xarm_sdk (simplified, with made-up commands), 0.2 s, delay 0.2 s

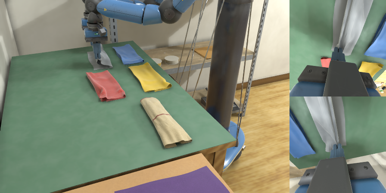R 536 -248 857, 3 0 -100, 100 -7 3, 3. L 556 -58 857, 4 0 -100, -100 7 -4, 2. Base. Camera 763 1102 1312, -30 -81 -50, -93 36 -2
right.set_servo_cartesian([536.3, -248.3, 856.9, 178.1, -0.2, 86.0])
right.set_gripper_position(27)
left.set_servo_cartesian([555.5, -58.3, 857.4, -177.6, 0.2, -93.8])
left.set_gripper_position(20)
base.move(0.0, 0.0, 0.0)

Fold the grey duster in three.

right.set_servo_cartesian([554.7, -250.1, 841.3, 180.2, 0.0, 85.5])
right.set_gripper_position(50)
left.set_servo_cartesian([574.3, -58.4, 841.9, -180.1, 0.2, -93.8])
left.set_gripper_position(0)
